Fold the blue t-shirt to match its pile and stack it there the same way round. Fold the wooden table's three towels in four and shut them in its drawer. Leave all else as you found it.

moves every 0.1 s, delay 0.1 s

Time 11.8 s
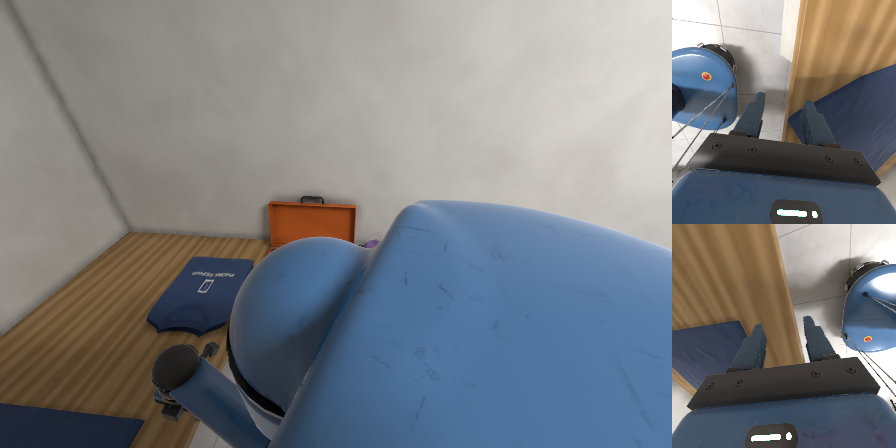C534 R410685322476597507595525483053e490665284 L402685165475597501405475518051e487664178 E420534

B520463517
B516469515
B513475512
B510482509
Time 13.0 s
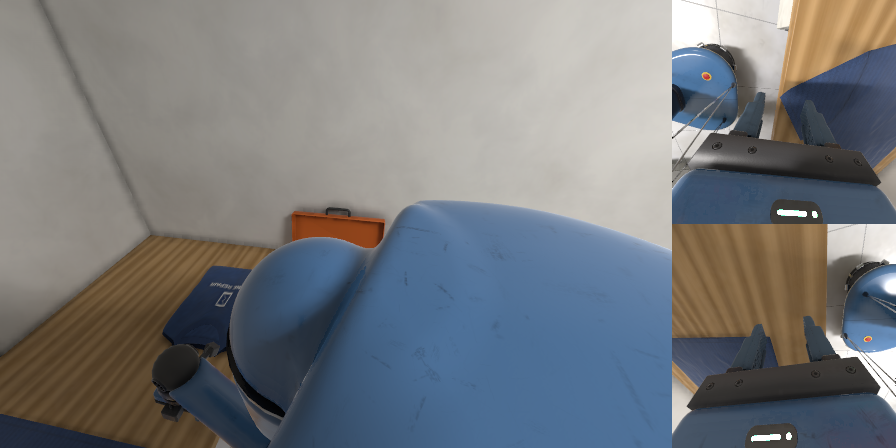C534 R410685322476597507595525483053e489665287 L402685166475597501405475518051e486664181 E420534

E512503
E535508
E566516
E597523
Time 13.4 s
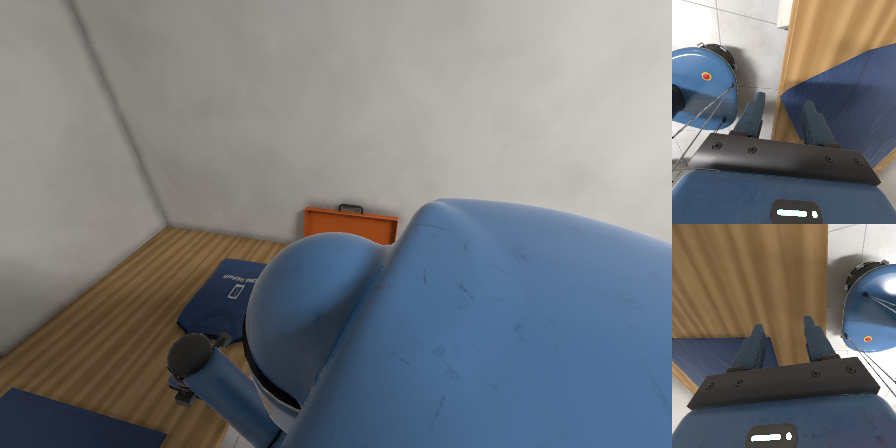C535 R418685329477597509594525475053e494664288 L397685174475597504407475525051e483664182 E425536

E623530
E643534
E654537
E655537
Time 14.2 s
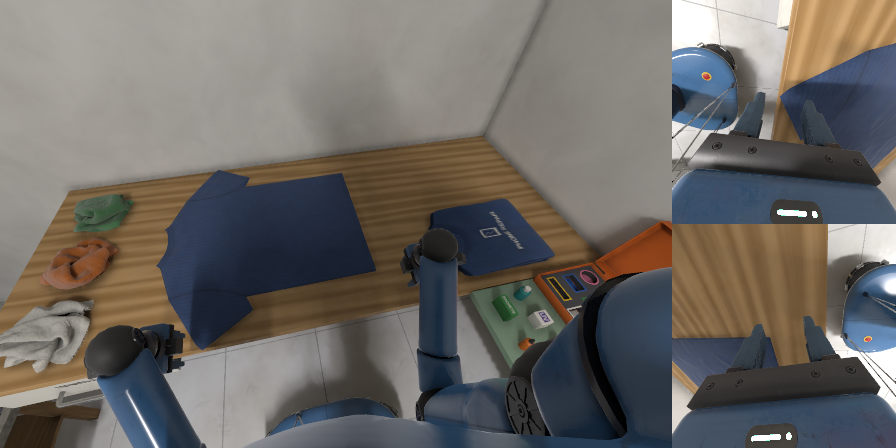C552 R558679343499597525514525404053e549659258 L407679301493597524487475596051e448658226 E491552

E542510
hold
hold
hold
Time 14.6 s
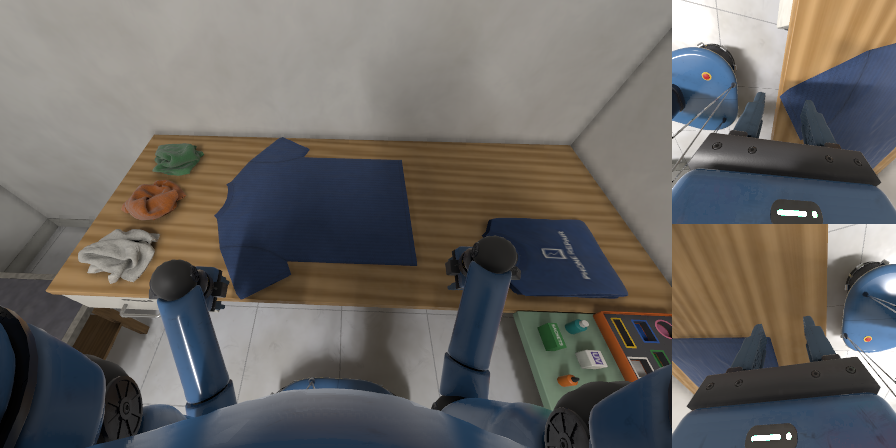C554 R578678330504597525495525403053e554658247 L422679318498597525505475597051e448657236 E503554

hold
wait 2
R498501501500503501500 L501501501
R497502503499506502500 L501502502499500500500
R495503505499509502500 L502503503498500500500
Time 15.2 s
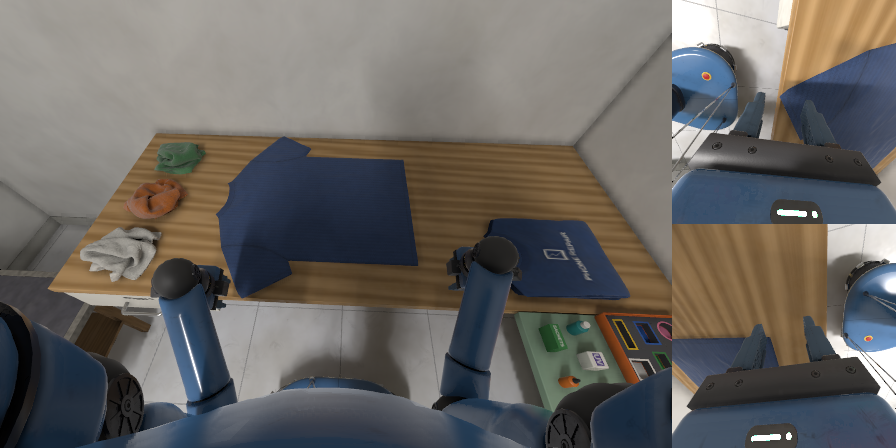C554 R578679329504597525493525403053e554658247 L422679318498597525506475597051e448657236 E503554

R494503506499511503500 L503503504498500500500
R493504507498513504500 L503504505498500500500
R492504508498514504500 L503505505498500500500
R492504508498515503500 L503505505498500500500
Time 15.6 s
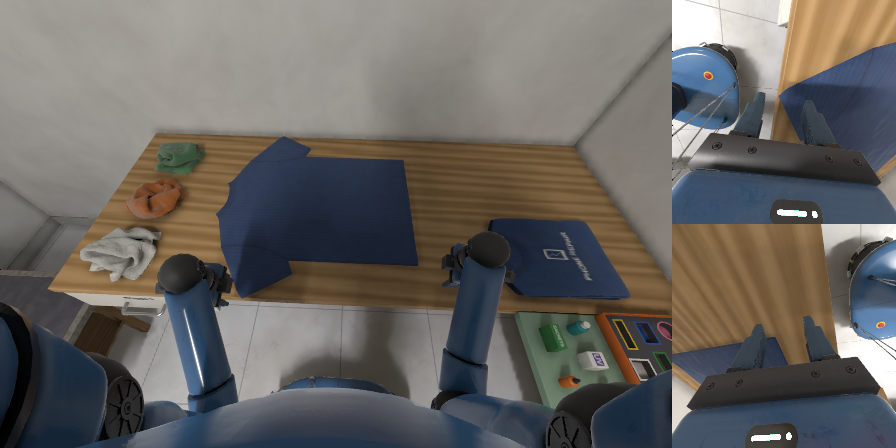C554 R576680332503598522476522405053e554658250 L424680320498598522506478597051e447658239 E503554

R492505507498515503500 L503504505498500499500
R492505507498515503500 L503504505497500499500
R492505507498514503500 L503504505497500500500
R492504507499514503500 L503505505498500500500
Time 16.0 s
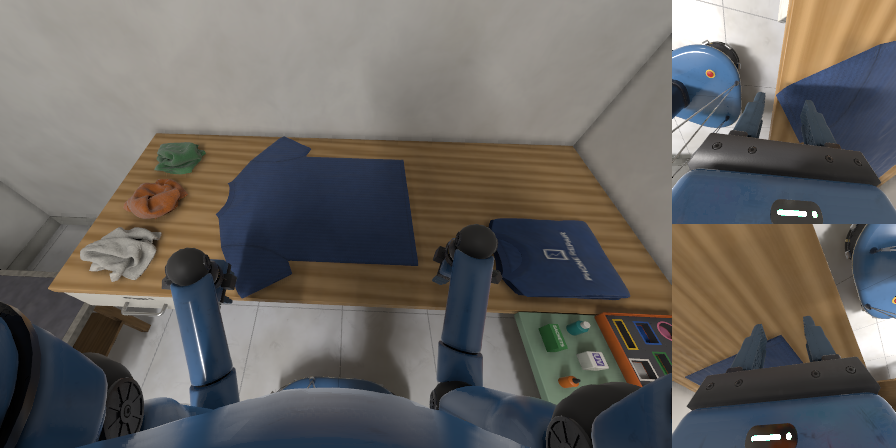C554 R572683335503598518454517413053e554657254 L425682322499598518506482598051e446658242 E503554

R493504508499515503500 L504505505498500500500
R493504508498515503500 L504505505498500500500
R492505507498514503497 L503504506498500500500
R492505507498514503500 L503504506497500500500
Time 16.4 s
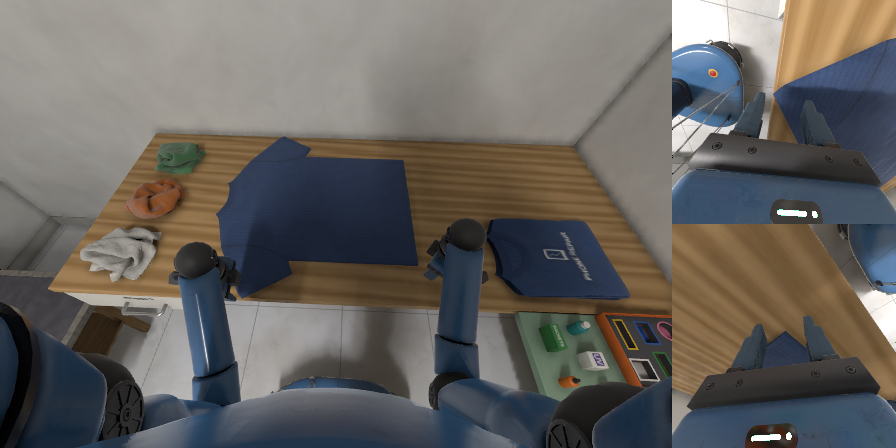C554 R569685339503599515435513425053e555657257 L427685325499599515506485599051e445658245 E503554

R492504507498515502500 L503505505
R492504507498515502500 L503505505498500499500
R492504507498515502500 L503504505498500499500
R492504508498515502500 L503504505498500500500
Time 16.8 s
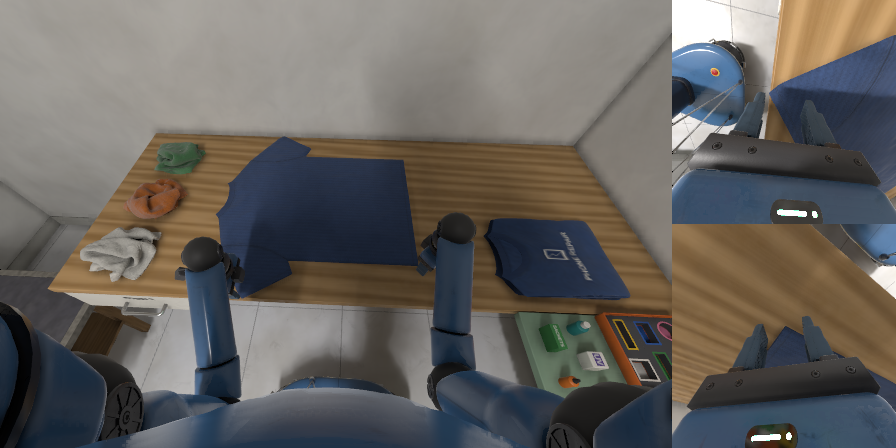C554 R565687342502599511419508441050e554656261 L428687327499599511506489599051e444658248 E503554

R492505508498514502500 L503505505497500500500
R492504507498514502500 L504504505497500500500
R492504507498515502500 L504504505498500500500
R492505507498515502500 L503505505498500500500
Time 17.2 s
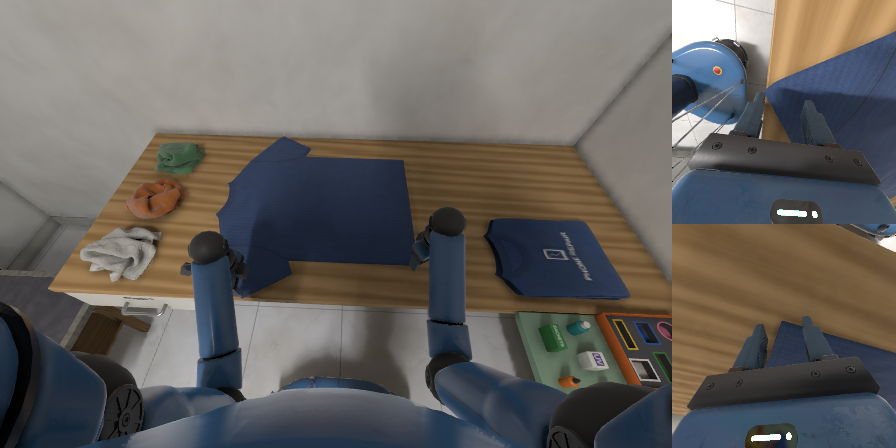C554 R562689345501600507408504461050e554655265 L429689329499600507506493600051e443658251 E503554

R492505507498515501500 L503505505498500500500
R492504507498515501500 L503504505498500499500
R493504508498514501500 L503504505498500499500
R493504507498513501500 L503504505497500500500
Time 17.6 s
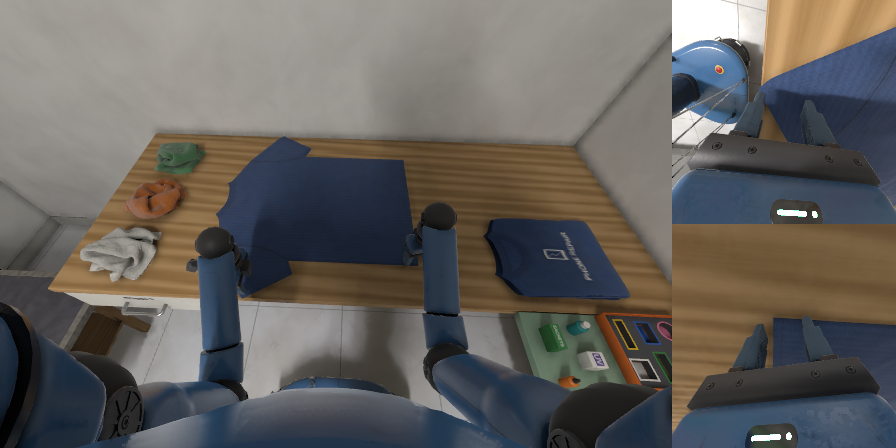C554 R558691349501600504401501483050e553654269 L431691332500600504506496600051e443658255 E503554

R493504506498513501500 L503504504
R495503505499510500500 L502503503499500500500
R496502503499507500500 L502502502499500500500
hold
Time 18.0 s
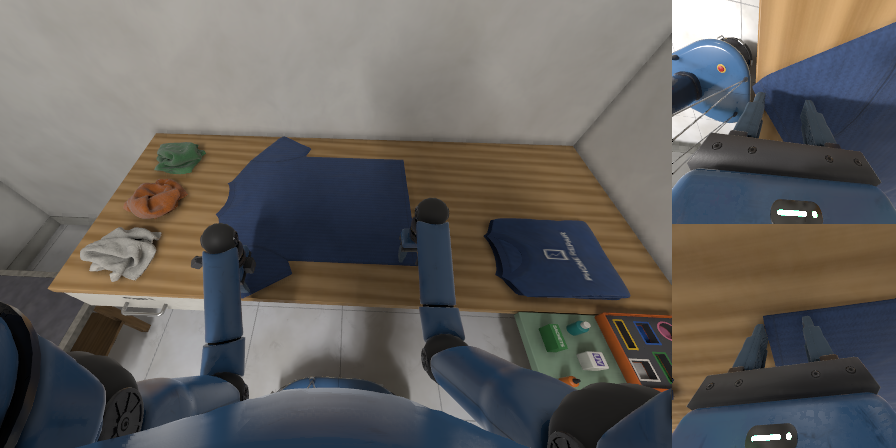C554 R555693352500600501400500503050e553652273 L432693334500600501506499600051e443658258 E503554

hold
R500499500500500500500
hold
R500500500
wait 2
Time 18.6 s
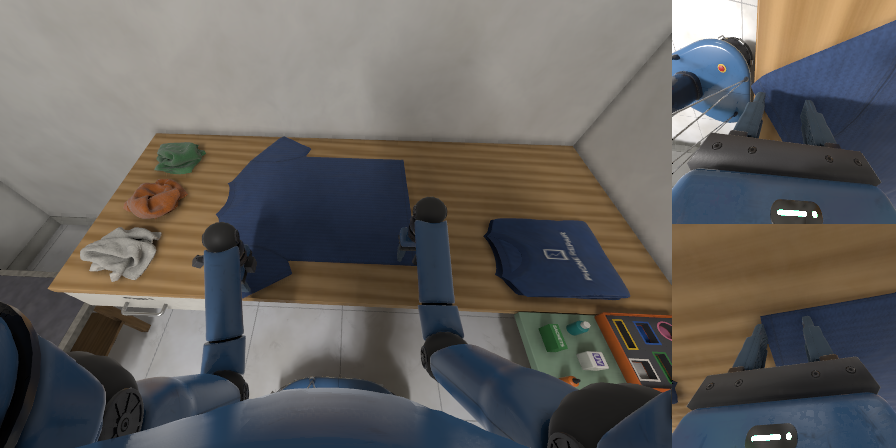C554 R555693352500600500400500505050e553652274 L432693334500600500506500600051e443658258 E503554

L499499500
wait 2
L500500500
hold
R500500500 L500501500
R500502500 L500502500
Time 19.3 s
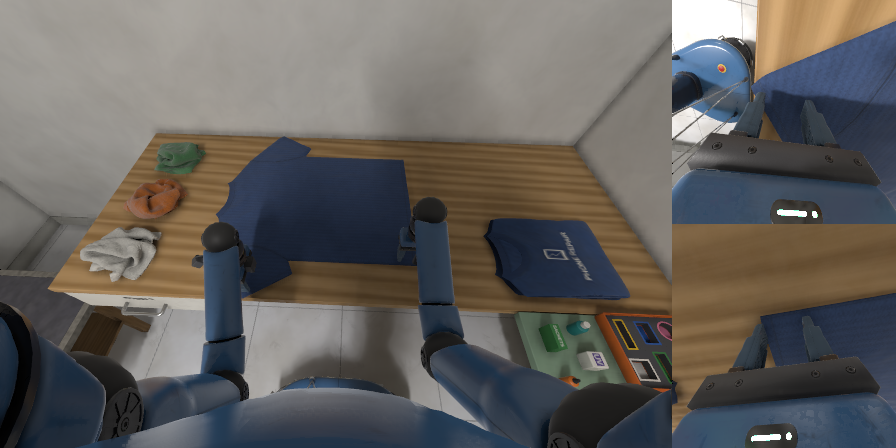C554 R555693352500600500400500505050e553652274 L432693334500600500506500600051e443658258 E503554

R500504500 L500504500
R500506499 L500506499
R499507499 L500507499
R499507500 L499507500
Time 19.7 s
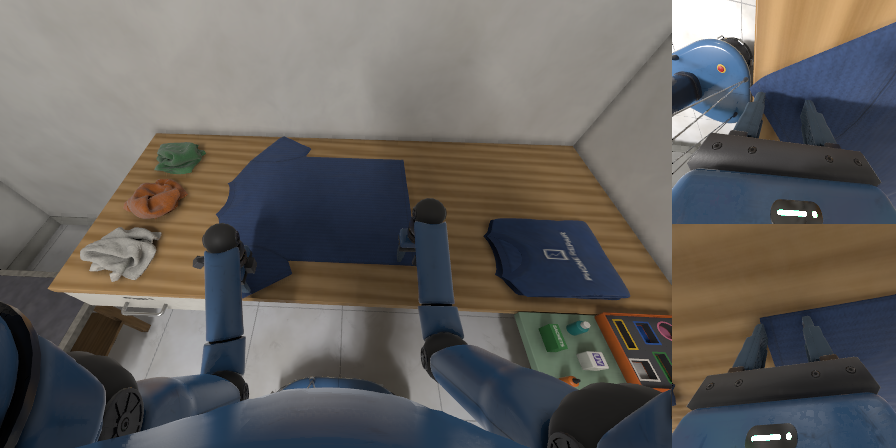C554 R555695352500600500400500505050e553652273 L432695334500600500506500600051e443658257 E503554

R500506500 L499506500
R500504499 L500504500
R500502499 L500502500
R500501500 L500501500500500500497
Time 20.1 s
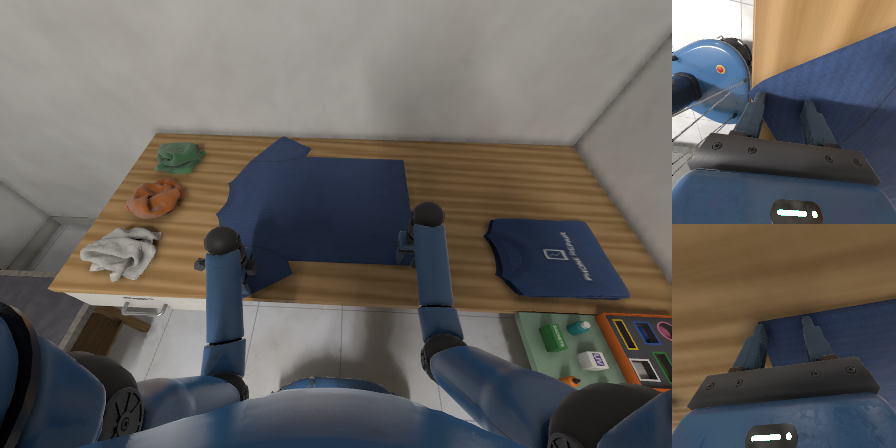C554 R555698352500600500400500505050e553652273 L432698334500600500506500600051e443658257 E503554

hold
hold
L500500500500500500496
L500500500500500500509
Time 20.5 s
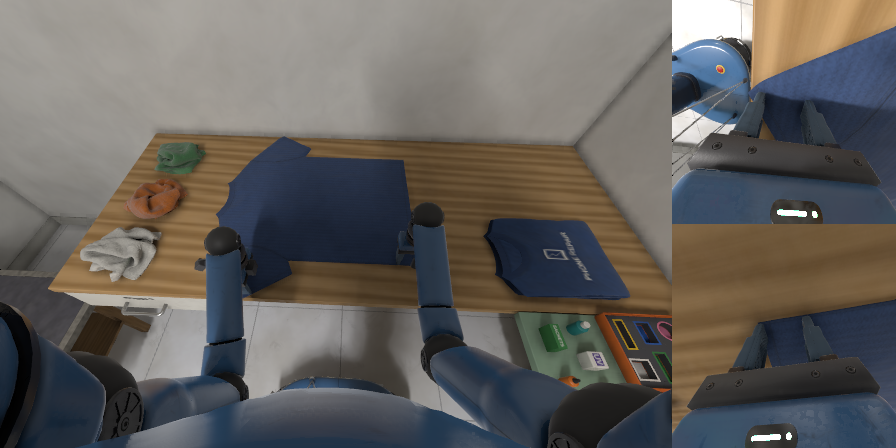C554 R555698352500600500400500505050e553652273 L432698334500600500506500600047e443658257 E503554

hold
hold
R500501500 L500501500
R500502500 L500502500
hold
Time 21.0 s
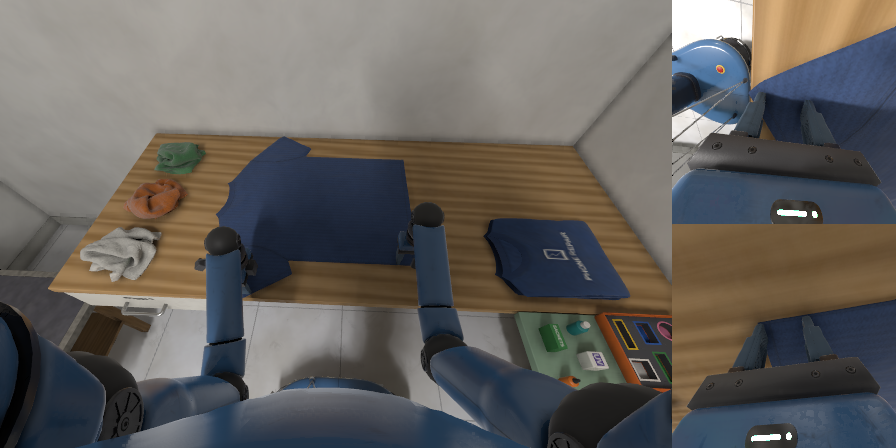C554 R555698352500600500400500505050e553652273 L432698334500600500506500600050e443658257 E503554

hold
L500502500
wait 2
R498501500500500500493 L500502501500500500493
R497501500500500500490 L500502503500500500490
R496501500500500501490 L500502504500500500490
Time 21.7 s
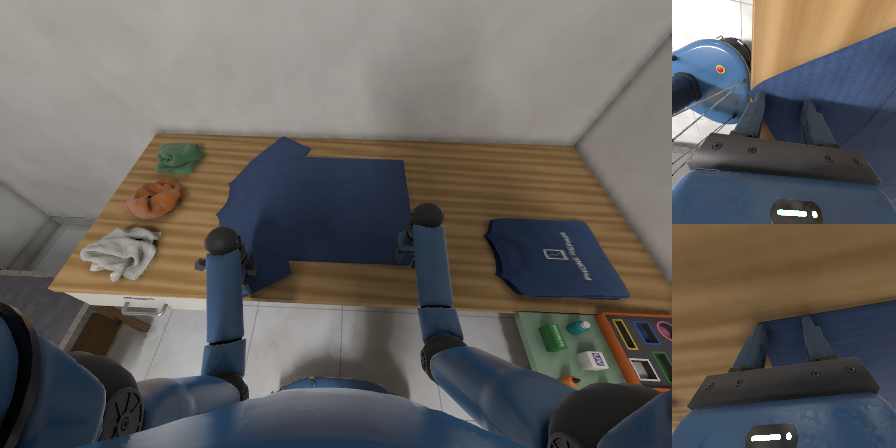C554 R554698352500600501400500505050e552653273 L432698334500600500506500600050e443658257 E503554

R496501500499500501490 L500502504
R496502500499500500490 L500502504500500500490
R496502500500500500490 L500502504500500500490
R496501500500500500490 L500502505500500500490
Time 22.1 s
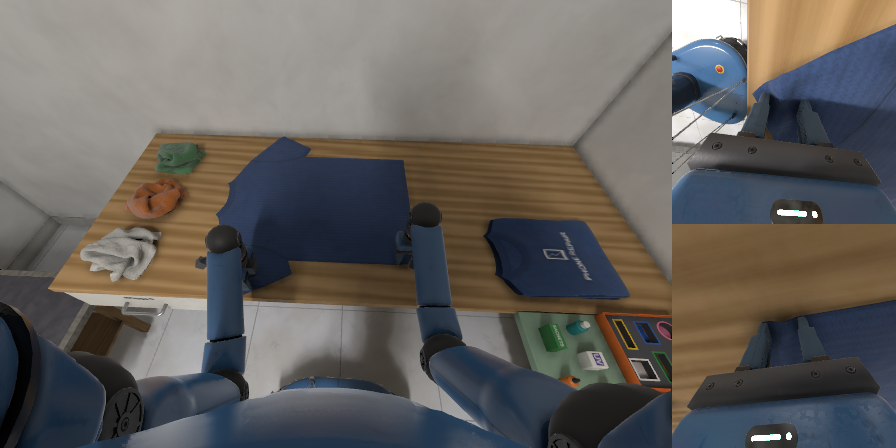C554 R553698352500600500400500505035e552652273 L432698336500600500506500600040e442657259 E503554

R496501500500500500490 L501502505500500500490
R496502501500500500490 L501502505
R496501501500500500490 L500502504500500500490
R496501500499500501493 L500502504500500500490
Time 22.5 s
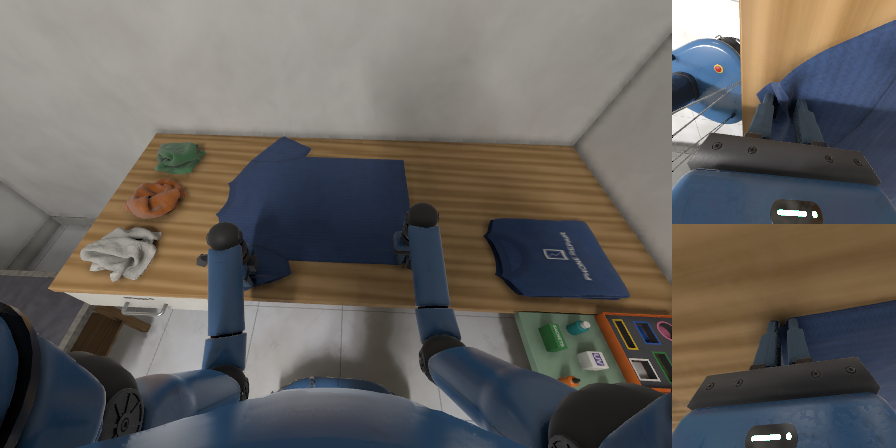C554 R551698352500600501400500505015e552653273 L432698337500600500506500600030e442657260 E503554

R496501500499500501495 L500502504500500500490
R496501500 L500502504501500500490
R496501500500500500500 L500502503500500500495
L500502502500500500495
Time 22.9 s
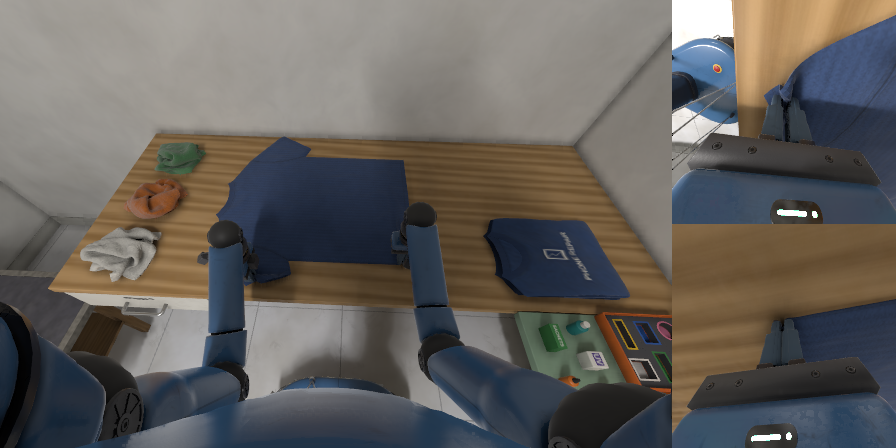C554 R550698352500600500400500505005e551652273 L432698339500600500506500600011e442657262 E503554

hold
hold
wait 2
R499497500 L500497501
R499492500 L500492501
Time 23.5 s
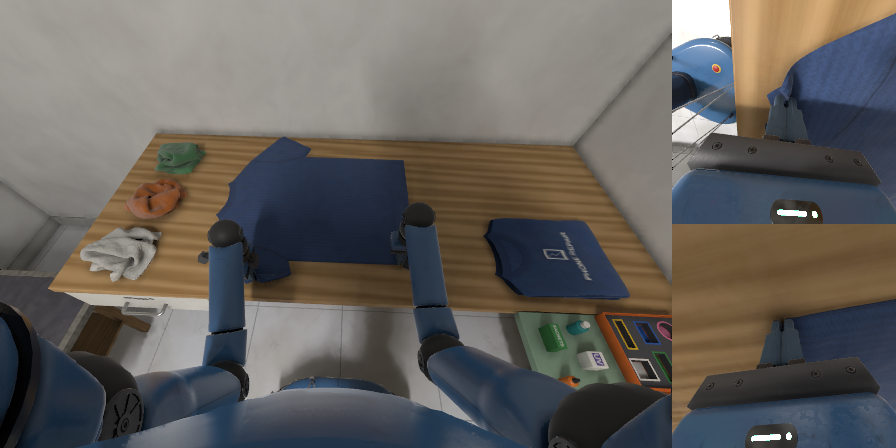C554 R549698352500600500400500505005e551652273 L432698339500600500506500600004e442657262 E503554

R500489501 L499490500
R501489500 L499489499
R500493499 L500493499
hold
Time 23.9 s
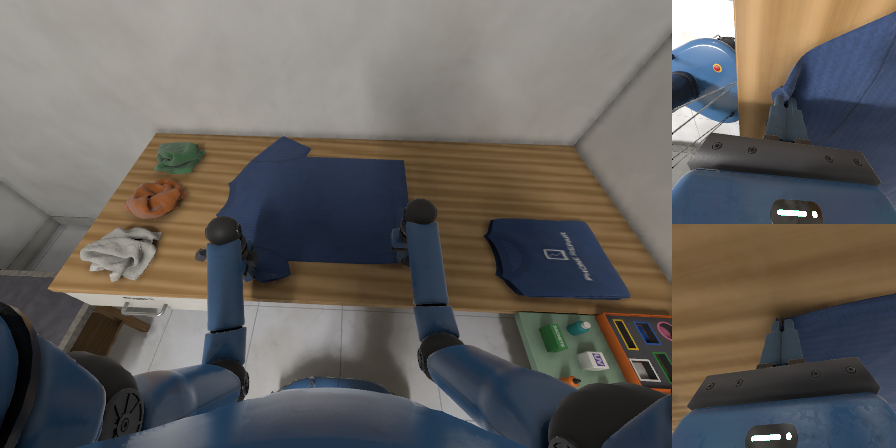C554 R549694352500600500400500505005e551652273 L432694339500600500506500600004e442657262 E503554

hold
hold
hold
hold
L500499499
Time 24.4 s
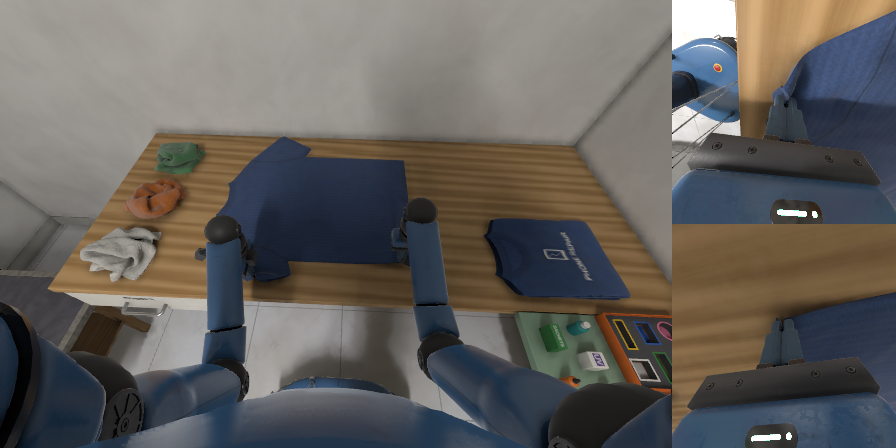C554 R549694352500600500400500505005e551652274 L432694339500600500506500600004e442657263 E503554

R500500495 L500499495
R500500490 L500500490500500501500
R500500485 L499500485500500503500
R499500481 L499500481500500503500
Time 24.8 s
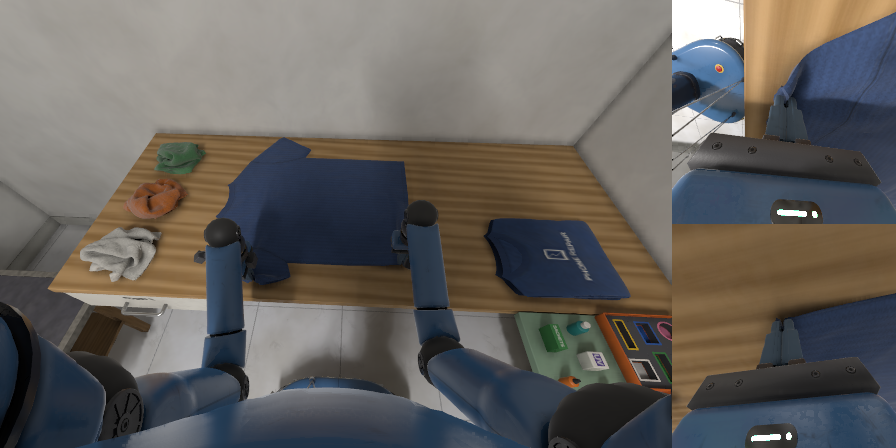C554 R549694349500600500400500505005e551653272 L432694336499600500506500600004e442657261 E503554

R499500478 L499500478500500503500
R499500476 L499500476500500504500
R499500475 L499501476500500504500
R499501475 L499501476500500504500
